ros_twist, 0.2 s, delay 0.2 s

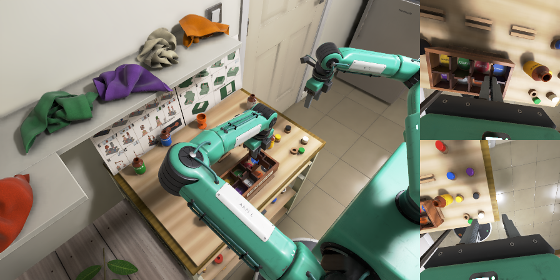R 482 -355 192, 0 0 -100, 0 -100 0, 55. L 498 -47 107, 0 0 -100, 1 -100 0, 4. Base. Camera 163 466 953, 47 -40 -79, -68 -74 -3

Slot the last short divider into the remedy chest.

right_twist: {linear: {x: 0.000, y: 0.000, z: 0.000}, angular: {x: 0.00, y: 0.00, z: 0.00}}
right_gripper: {position: 0.055}
left_twist: {linear: {x: -0.004, y: 0.002, z: -0.058}, angular: {x: 0.00, y: 0.00, z: 0.00}}
left_gripper: {position: 0.000}
cmd_vel: {linear: {x: 0.000, y: 0.000}, angular: {z: 0.00}}
